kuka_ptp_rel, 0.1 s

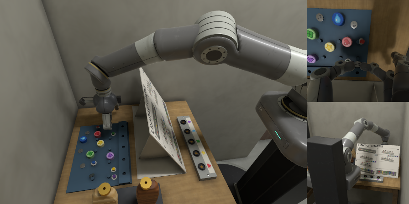R joints -7 67 -27 59 10 71 40, 773 -74 870, 0 1 -100, 19 -98 -1, 12, tips 0 -20 158, 30 102 173, 0 16 160, -30 104 172. Torso joints 807. Base. Camera 561 451 1451, 2 -77 -64, -100 -5 4

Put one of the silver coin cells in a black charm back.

PTP_REL {A1 -0.01, A2 -0.04, A3 0.00, A4 0.06, A5 0.01, A6 -0.03, A7 -0.01}
GRIP(0.0)
